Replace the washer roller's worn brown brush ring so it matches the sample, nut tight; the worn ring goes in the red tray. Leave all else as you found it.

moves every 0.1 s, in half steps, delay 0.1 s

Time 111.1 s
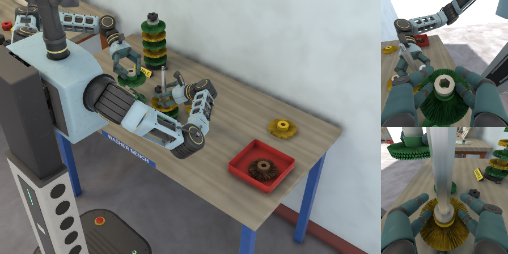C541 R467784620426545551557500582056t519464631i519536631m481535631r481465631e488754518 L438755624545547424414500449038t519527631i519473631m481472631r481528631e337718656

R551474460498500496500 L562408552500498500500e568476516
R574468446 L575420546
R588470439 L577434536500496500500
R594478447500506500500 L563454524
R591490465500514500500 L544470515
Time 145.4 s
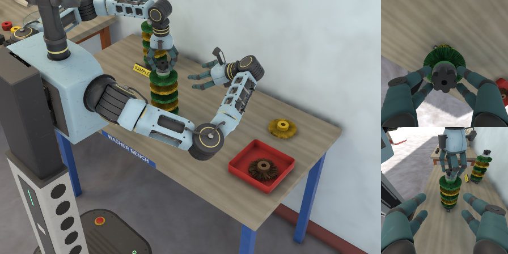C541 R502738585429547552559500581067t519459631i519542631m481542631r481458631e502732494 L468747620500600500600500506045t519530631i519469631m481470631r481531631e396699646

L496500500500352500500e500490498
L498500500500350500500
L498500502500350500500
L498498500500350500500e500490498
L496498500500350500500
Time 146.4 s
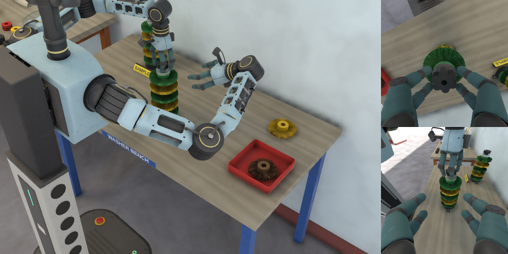C541 R502738585429547552559500581067t519459631i519542631m481542631r481458631e502732494 L468747620500600500447500585044t519530631i519470631m481470631r481530631e395695646

L498498500500348498500
L496498500500348500500
L496498500498350500500e502488496
L496500500498350500500
L496500500500350498500
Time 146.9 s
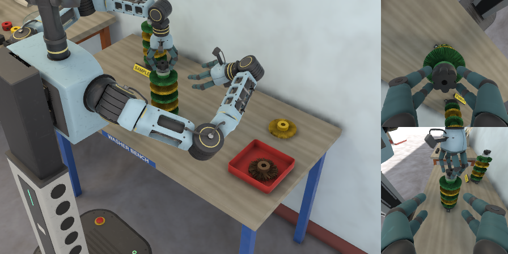C541 R502738585429547552559500581067t519459631i519542631m481542631r481458631e502732494 L468747620500600500400500490044t519530631i519470631m481470631r481530631e395693645

L496500500500350500500e500486496
L496498500500350500500
L498498500500350500500
L496498500500350500500e500484494
L498498500500350500500
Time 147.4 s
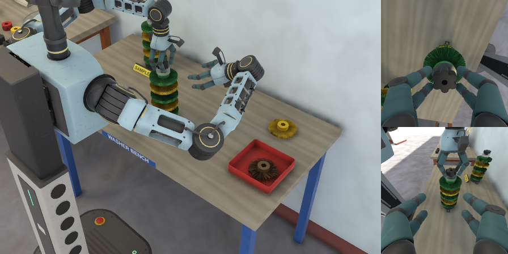C541 R502738585429547552559500581067t519459631i519542631m481542631r481458631e502732494 L468747620500600500474500404044t519530631i519470631m481470631r481530631e395690644

L498498500500350500500
L496500500500350500500e500482494
L496500500500374500500t500489500i500511500m500511499r500489500
L496498500500418500500t500492498i500511498m500512497r500489498
L496498500500460500500t500496500i500503501m500505500r500496500
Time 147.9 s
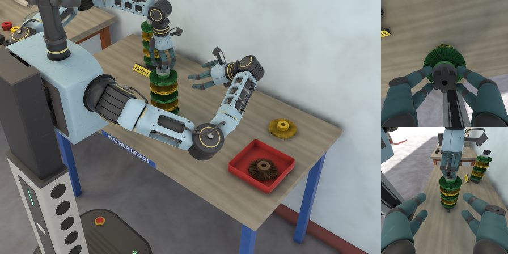C541 R502738585429547552559500581067t519459631i519542631m481542631r481458631e502732494 L468748620500600500570500428035t519525631i519474631m481474631r481526631e395686643

Lt500496500m500504500
Lt500489497i500517495m500516495r500482494
Lt500477491i500535484m500532484r500465484
Lt500477488i500539479m500534480r500461479
Lt500484493i500530486m500525487r500469486
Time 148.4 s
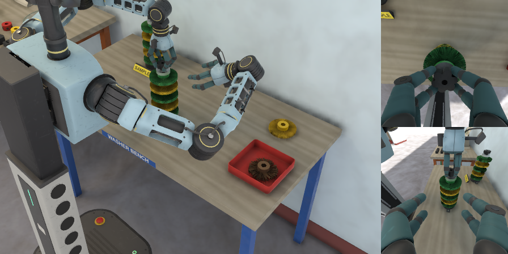C541 R502738585429547552559500581067t519459631i519542631m481542631r481458631e502732494 L468748620500600500577500436024t519517630i519478631m481483630r481522630e395686643

Li500531485m500525487r500469485
Lt499483492i500533483m500527485r500466483
hold
L498496500t499483493
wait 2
L498496500500548498500
L498496500500598498500
L498496502500636498500e502516504
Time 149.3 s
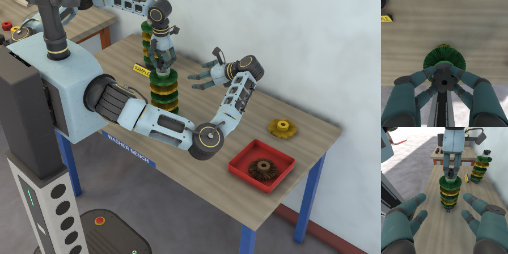C541 R502738585429547552559500581067t519459631i519542631m481542631r481458631e502732494 L468748620500600499568500427022t519516629i519478630m481484629r481521630e395686643

L498496500500648500500
L498496500502650498500t500484493i500532484m500526486r500467483
L498496500500652498500e502516504
L498496500500650498500
L498496500500650500500
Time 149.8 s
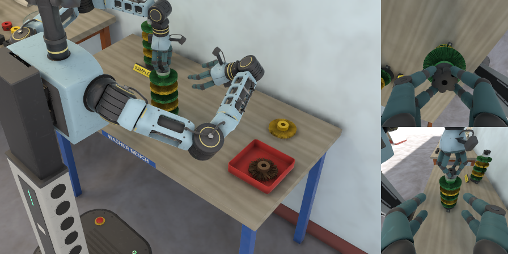C541 R502738586429547552559500581067t519459631i519542631m481542631r481458631e502732494 L468748620500600500458500409022t519517629i519478630m481484629r481522630e395690645

L498496500500650500500e506514500
L498496500500652500500
L496496500500652498500
L496496500500650498500e502512502
L496496500500650500500
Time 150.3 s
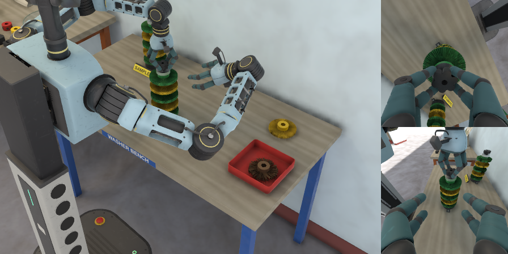C541 R502738585429547552559500581067t519459631i519542631m481542631r481458631e502732494 L468748620500600500401500486022t519516629i519478630m481484629r481522630e395693645

L496496500500650500500
L496496500500650500500e504510500
L496496500500650500500
L496496500500650500500
L496496500500650500500e506510498
